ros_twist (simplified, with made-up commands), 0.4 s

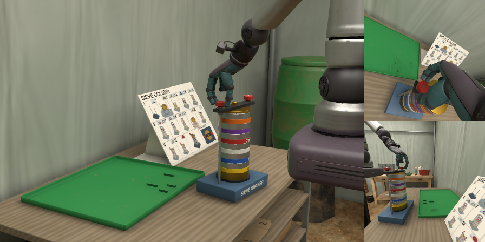R 438 -138 306, 0 0 -100, 94 -35 0, 36, tips 15 21 124, 24 73 125, 7 72 125, -10 40 66, -22 39 59. Base. Camera -113 1058 551, 48 -84 -23, -87 -50 0

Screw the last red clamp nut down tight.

twist: {linear: {x: 0.000, y: 0.000, z: 0.000}, angular: {x: 0.00, y: 0.02, z: 0.84}}
gripper: {position: 0.036}
thumb: {thumb_x: 0.000, thumb_y: 0.000, thumb_z: 0.000}
index: {index_x: 0.000, index_y: 0.000, index_z: 0.000}
middle: {middle_x: 0.000, middle_y: 0.000, middle_z: 0.000}
ring: {ring_x: 0.000, ring_y: 0.000, ring_z: 0.000}
little: {little_x: 0.000, little_y: 0.000, little_z: 0.000}
cmd_vel: {linear: {x: 0.000, y: 0.000}, angular: {z: 0.000}}
